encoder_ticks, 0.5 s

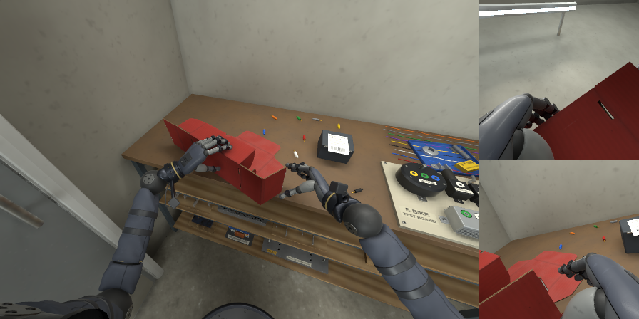R joints 8 36 -24 125 29 -41 74, 507 -86 915, 26 82 -51, 96 -22 15, 96, tips 15 -13 123, 21 102 125, 4 106 126, -13 107 122, -28 102 104. L joints 8 14 3 103 102 -51 -75, 551 128 941, 57 -69 -44, -23 38 -90, 84, tips 15 3 124, 21 -96 126, 4 -96 126, -13 -97 121, -28 -97 106. Torso joints 653. Base. Head 8 45. Camera 128 10 1367, 70 10 -71, 14 -99 0
2140,2459,1773,3469,2373,1584,2885,96,15,-13,123,21,102,125,4,106,126,-13,107,122,-28,102,104,2137,2209,2085,3218,3209,1463,1192,84,15,3,124,21,-96,126,4,-96,126,-13,-97,121,-28,-97,106,653,0,0,2048,2138,2560

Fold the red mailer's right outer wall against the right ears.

2064,2208,1730,3531,2021,1389,2960,96,15,-13,122,21,106,124,4,106,126,-13,107,122,-28,105,102,2133,2213,2081,3210,3199,1460,1191,69,15,2,125,21,-78,127,5,-84,125,-13,-97,121,-28,-98,106,652,0,0,2048,2139,2560
